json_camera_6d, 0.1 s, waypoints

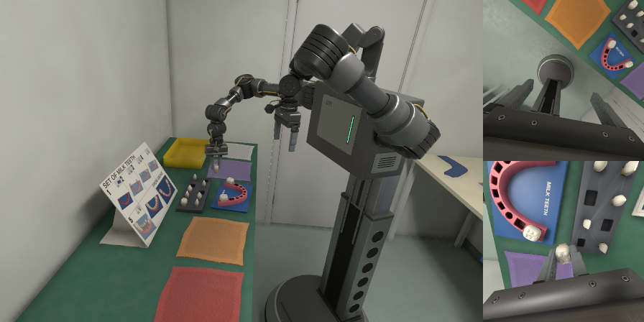R -134 29 1487, -6 90 43, -96 7 -28, 25. L 156 -70 1049, -5 90 43, -33 -42 85, 110. Base. Camera 1588, 6 -90 -43
{"right": {"position": [-0.134, 0.029, 1.487], "rotation": [0.278, 0.427, -0.861, -0.959, 0.067, -0.276], "gripper": 0.025}, "left": {"position": [0.156, -0.070, 1.049], "rotation": [-0.942, 0.095, -0.321, -0.331, -0.419, 0.846], "gripper": 0.110}, "base": [0.000, 0.000, 0.000]}

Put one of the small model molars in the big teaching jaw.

{"right": {"position": [-0.116, 0.032, 1.482], "rotation": [0.378, 0.416, -0.827, -0.924, 0.113, -0.366], "gripper": 0.000}, "left": {"position": [0.156, -0.070, 1.049], "rotation": [-0.942, 0.094, -0.322, -0.331, -0.419, 0.846], "gripper": 0.110}, "base": [0.000, 0.000, 0.000]}
